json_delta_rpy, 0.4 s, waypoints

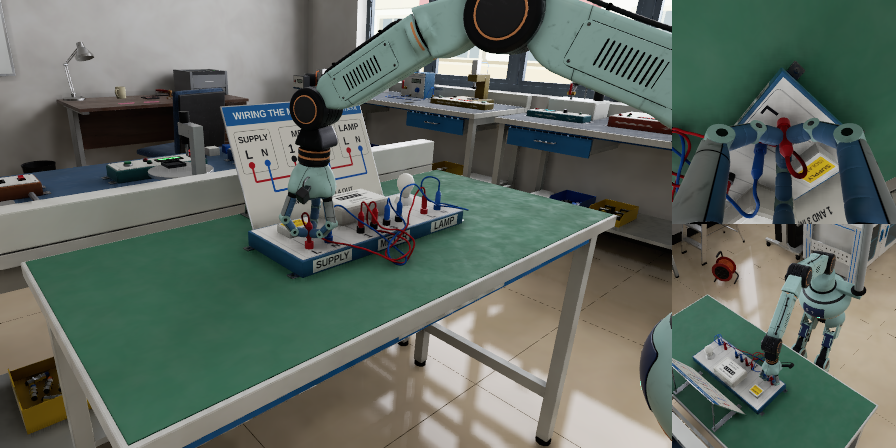R 646 93 63, 7 0 -100, 100 4 7, 8, tips 0 -10 132, 11 5 133, -12 6 132. Base. Camera 27 742 423, 61 -71 -35, -76 -65 2

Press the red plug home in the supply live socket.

{"arm": {"position": {"x": -0.2, "y": 0.1, "z": -10.2}, "grip": 0.05, "thumb": {"thumb_x": 0.0, "thumb_y": 16.7, "thumb_z": -13.9}, "index": {"index_x": -24.1, "index_y": -12.9, "index_z": -24.0}, "middle": {"middle_x": 23.9, "middle_y": -13.1, "middle_z": -23.0}}}
